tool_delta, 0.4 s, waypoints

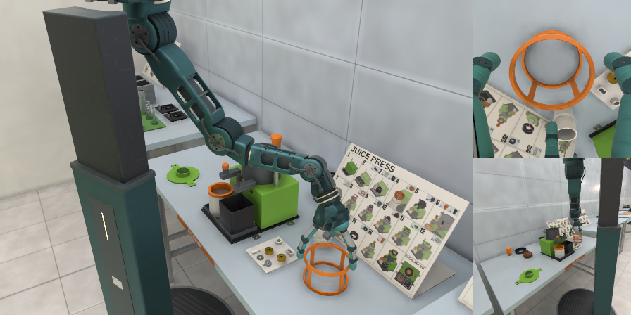R 236 753 870, 0 100 0, -66 0 76, 143, tips 0 -80 153, 69 40 153, -69 40 153. Base. Camera 860, -1 46 89, 100 2 0

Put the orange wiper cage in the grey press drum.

R500499520500500500501t500500500i500500500m500500500 B500500500
